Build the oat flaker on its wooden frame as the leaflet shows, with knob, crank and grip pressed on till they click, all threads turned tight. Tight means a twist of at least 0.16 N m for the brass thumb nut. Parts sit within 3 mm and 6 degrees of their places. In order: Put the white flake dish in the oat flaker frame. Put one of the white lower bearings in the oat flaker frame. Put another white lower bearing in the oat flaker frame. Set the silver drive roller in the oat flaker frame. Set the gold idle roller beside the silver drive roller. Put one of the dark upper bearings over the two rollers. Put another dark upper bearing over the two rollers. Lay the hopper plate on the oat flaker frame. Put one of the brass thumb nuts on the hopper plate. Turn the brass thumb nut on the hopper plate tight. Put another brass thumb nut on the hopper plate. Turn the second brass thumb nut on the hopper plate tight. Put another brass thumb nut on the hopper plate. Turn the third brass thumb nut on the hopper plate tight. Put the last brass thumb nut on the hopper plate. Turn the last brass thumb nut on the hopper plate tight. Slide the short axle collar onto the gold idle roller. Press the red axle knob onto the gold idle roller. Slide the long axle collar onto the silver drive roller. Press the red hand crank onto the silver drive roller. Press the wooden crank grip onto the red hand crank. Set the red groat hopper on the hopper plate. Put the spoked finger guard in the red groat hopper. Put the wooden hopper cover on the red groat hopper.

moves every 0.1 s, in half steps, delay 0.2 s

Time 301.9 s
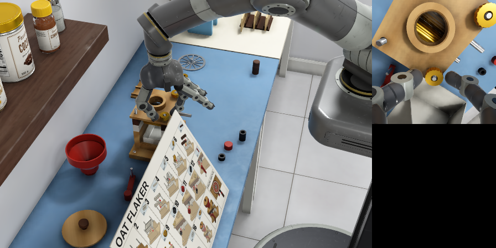C543 R482734517502600500596498529027t500474676i530623658m500524678r470625657e540610460

Rt500504500m500495500
Rt500501500m500498500
Rt500508497i500499500m500485494r500496503
Rt500517493i500496503m500472487r500493506
Rt500524489i500493506m500464481r500493506
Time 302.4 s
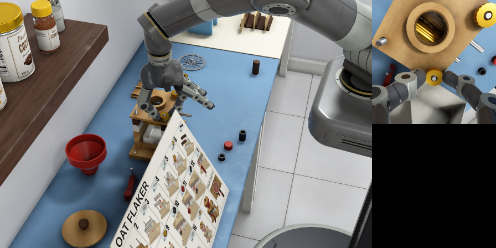C543 R482734517502600500596498529021t500477676i530622659m500521678r470624658e540610460

R500500500t500523490i500493505m500465482r500492506
Rt500523490i500495504m500464482r500492506
Ri500495503r500492505
Ri500494504r500492505
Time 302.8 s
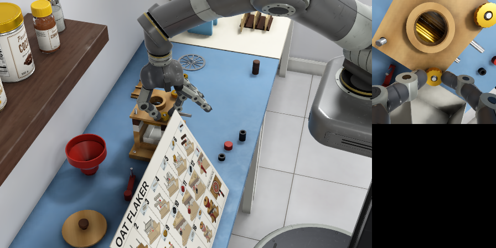C543 R482734517502600500596498529018t500478675i530612667m500520677r470614665e540610460

Rr500492505
Ri500494503r500492505
Ri500510493r500513491
Ri500513491r500514491
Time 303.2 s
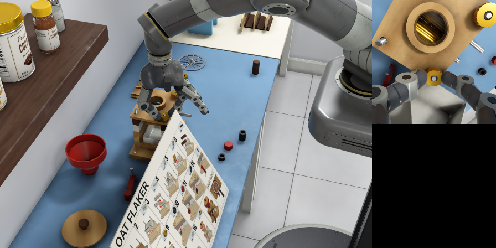C543 R482734517502600500596498529018t500478675i530605672m500520677r470604672e540610460

Ri500513491r500513491
Ri500507494r500511491
Ri500505495
Ri500505496
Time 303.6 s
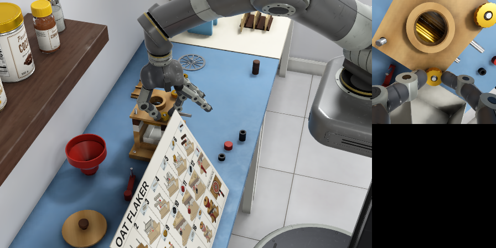C543 R482734517502600500596498529018t500478675i530619662m500520677r470622659e540610460

hold
hold
hold
hold
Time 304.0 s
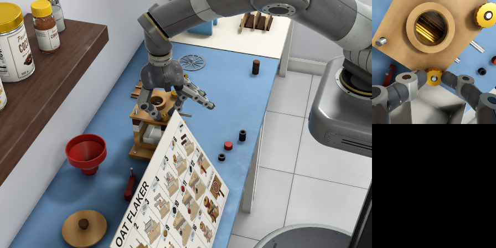C543 R482734517502600500596498529018t500478675i530622660m500520677r470626656e540610460

R500500500500526500500
R500500500500548500500
R500500500500536500500
R501500497500514500500
hold
